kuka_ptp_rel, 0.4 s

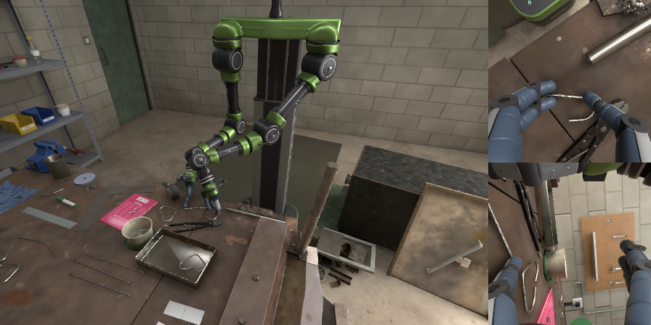R joints 17 -13 103 36 -47 -47, 589 -252 923, 97 25 6, -6 -1 100, 126, tips 0 -75 145, 12 74 147, -12 74 147. L joints -41 40 47 -40 -94 -88, 582 -111 856, -5 5 -100, 59 81 1, 34, tips 0 26 145, 12 -27 147, -12 -25 145. Torso joints 651. Camera 1288 271 1628, -79 -27 -55, -32 95 0

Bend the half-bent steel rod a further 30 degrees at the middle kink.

R: PTP_REL {A1 -0.52, A2 -0.13, A3 -0.35, A4 0.40, A5 1.25, A6 -0.10}
L: PTP_REL {A1 -0.17, A2 0.33, A3 -0.94, A4 -0.10, A5 0.81, A6 -1.14}
L: GRIP(32.0)
L: SET_thumb({thumb_x 0.0, thumb_y -1.1, thumb_z -0.6})
L: SET_middle({middle_x 0.0, middle_y -1.4, middle_z 0.2})
